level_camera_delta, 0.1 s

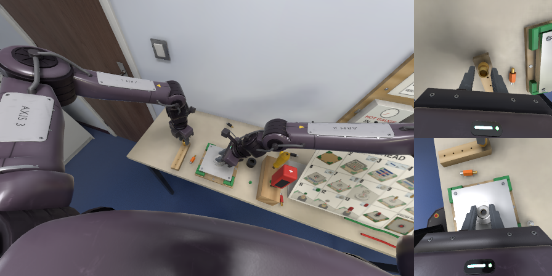R 58 553 294, -47 85 24, 46 0 89, 25. L -116 575 397, 0 100 0, 76 0 -65, 33. Base. Camera 636, 0 81 58, 100 0 0

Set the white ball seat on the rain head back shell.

R500501500497500494495 L500500500 B500500500
